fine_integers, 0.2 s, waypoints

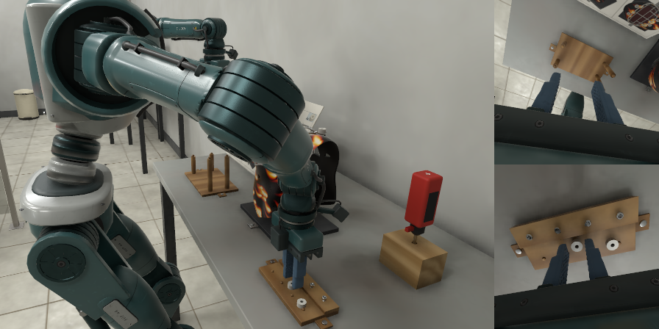R 346 -313 35, 1 0 -100, 9 -100 0, 25. L 345 300 271, 1 0 -100, 30 -95 0, 46. Base. Camera 66 -847 489, 30 89 -35, 95 -32 2
34641,-31349,3500,31356,1440,170,2467,34506,29981,27119,31027,4786,126,4635,0,0,0

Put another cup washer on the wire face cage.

34639,-31350,2600,31361,1440,195,2467,34506,29986,27116,31026,4787,125,4635,3,5,1
